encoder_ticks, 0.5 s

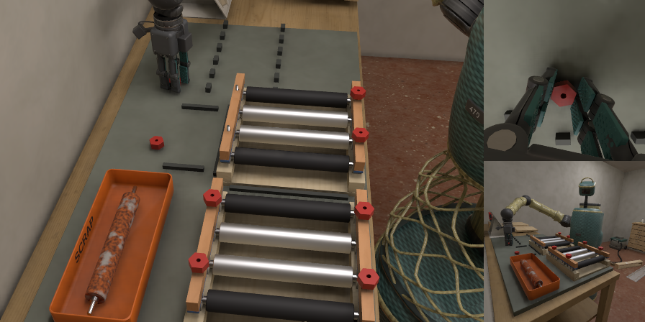R joints 132 51 39 99 -66 -72 -103, 752 -398 42, 0 0 -100, -71 -71 0, 31. Torso joints 433. Base. Camera 977 692 814, -25 -68 -69, -94 34 0
3551,2632,2488,3170,1292,1232,875,31,433,0,0,2048

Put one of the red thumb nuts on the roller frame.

3557,2635,2498,3167,1295,1216,874,1,432,0,0,2048
